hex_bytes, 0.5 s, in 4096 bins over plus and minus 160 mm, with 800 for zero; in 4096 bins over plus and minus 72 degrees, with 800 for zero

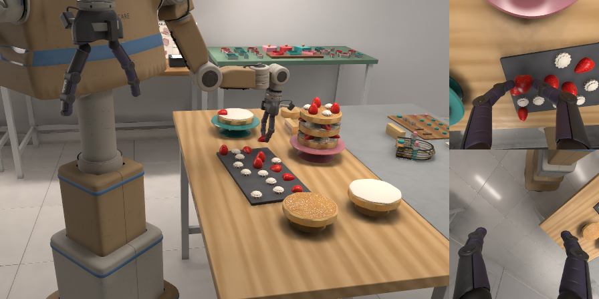R -204 222 722, 0 100 0, 60 0 80, 126, tips 0 -74 146, 0 74 147. L 170 591 1495, -11 99 -3, 19 -1 -98, 28, tips 0 21 146, 0 -24 147. Base. Camera 1522, 1 40 92, 100 -3 0

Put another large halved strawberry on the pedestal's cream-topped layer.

8067FE7FF80080080000080080080080080080073240F5F58D9913BA7E4C800800800800800800800800800
